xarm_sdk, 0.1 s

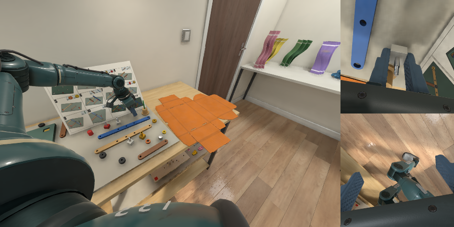R 248 -431 143, 0 0 -100, -84 -55 0, 110. L 503 441 44, 20 -9 -98, 44 90 0, 23. Base. Camera 108 34 459, 72 31 -63, 40 -92 0
right.set_servo_cartesian([247.6, -430.7, 143.3, -179.9, 0.1, -56.8])
right.set_gripper_position(850)
left.set_servo_cartesian([503.0, 440.7, 44.2, 180.0, 12.5, 154.1])
left.set_gripper_position(176)
base.move(0.0, 0.0, 0.0)

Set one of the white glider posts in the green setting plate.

right.set_servo_cartesian([247.5, -430.7, 143.4, -179.9, 0.1, -56.8])
left.set_servo_cartesian([484.3, 458.6, 69.2, 180.0, 12.5, 156.1])
left.set_gripper_position(97)
base.move(0.1, -0.1, 0.0)
